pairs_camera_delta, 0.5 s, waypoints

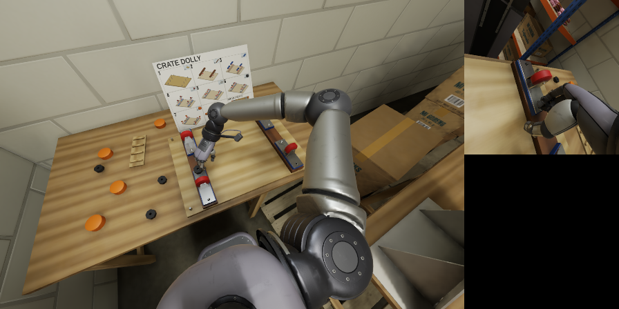R -93 37 596, -1 54 84, -61 66 -43, 22, tips 13 13 104, 14 58 105, 6 36 62, -8 34 55. Base. Head -23 57. Camera 593, 0 -54 -84

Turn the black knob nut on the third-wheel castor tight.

position x=-31 y=+12 z=-5 rotation rx=+0.0 ry=+0.1 rz=-0.3 grip=+5 thumb thumb_x=+0 thumb_y=+0 thumb_z=+0 index index_x=-1 index_y=+10 index_z=+1 middle middle_x=+0 middle_y=+0 middle_z=+0 ring ring_x=+0 ring_y=+0 ring_z=+0 | base forward=+0 left=+0 turn_left=+0.0
